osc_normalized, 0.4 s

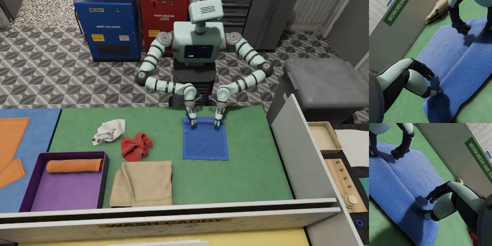R 575 -61 831, 9 0 -100, 99 11 9, 29, tips 12 18 105, 18 60 105, 4 60 106. L 584 89 829, 8 0 -100, -98 20 -8, 30, tips 13 -18 105, 18 -61 105, 3 -61 105. Base. Camera 1370 -212 1953, -58 7 -81, 6 100 5

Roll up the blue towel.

[-0.033, 0.001, 0.090, -0.001, -0.057, 0.000, 0.20, -0.001, -0.011, 0.000, 0.000, 0.011, 0.000, 0.000, 0.012, 0.000, -0.049, -0.001, 0.086, -0.003, -0.071, 0.000, 0.21, -0.001, 0.011, 0.000, 0.000, -0.011, 0.000, 0.000, -0.011, 0.000, 0.000, 0.000, 0.000]
